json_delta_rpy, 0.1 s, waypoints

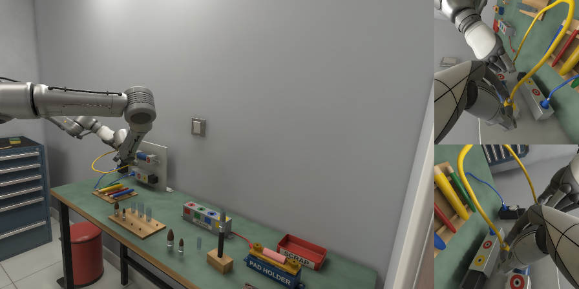R 677 -34 156, 65 -2 -76, 3 100 0, 2, tips 17 37 122, 19 62 124, 7 49 67, -11 47 60. L 677 92 208, 67 2 -74, -3 100 0, 2, tips 17 -37 122, 20 -62 124, 7 -48 67, -11 -47 60. Base. Camera -80 -1122 567, 78 58 -22, 60 -79 6

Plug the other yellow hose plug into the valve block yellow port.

{"right": {"position": {"x": 14.5, "y": 3.7, "z": -44.2}, "rotation": {"roll": -0.2, "pitch": -1.0, "yaw": -1.5}, "grip": 0.00, "thumb": {"thumb_x": 3.5, "thumb_y": 27.1, "thumb_z": -14.0}, "index": {"index_x": 5.5, "index_y": -24.0, "index_z": -16.0}, "middle": {"middle_x": 0.0, "middle_y": -0.5, "middle_z": -0.8}, "ring": {"ring_x": 0.0, "ring_y": 0.0, "ring_z": 0.2}}, "left": {"position": {"x": 10.9, "y": -17.8, "z": -19.1}, "rotation": {"roll": -0.2, "pitch": -0.4, "yaw": 1.4}, "grip": 0.00, "thumb": {"thumb_x": 3.5, "thumb_y": -19.4, "thumb_z": -8.5}, "index": {"index_x": 1.9, "index_y": 17.9, "index_z": -10.5}, "middle": {"middle_x": 0.0, "middle_y": 0.0, "middle_z": -0.6}, "ring": {"ring_x": 0.0, "ring_y": 0.4, "ring_z": 0.5}}, "base": {"forward": 0.0, "left": 0.7, "turn_left": 0.0}}
